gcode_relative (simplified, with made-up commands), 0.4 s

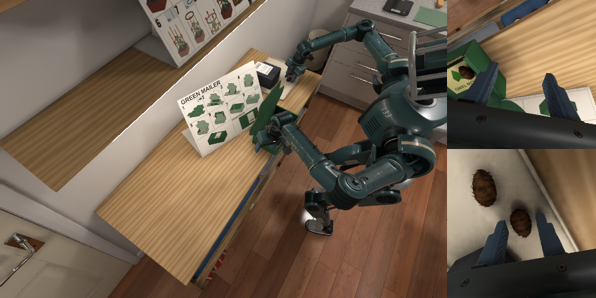R 491 -362 875, 14 -4 -99, -81 57 -14, 38. L 513 234 993, 17 -5 -98, 81 57 11, 60. Base. Camera 496 814 1863, 17 -50 -85, -95 -32 0

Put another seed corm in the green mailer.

T1 G91 G1 X0.0 Y0.3 Z-1.2 A-0.2 B-0.2 C-0.1 S32.4
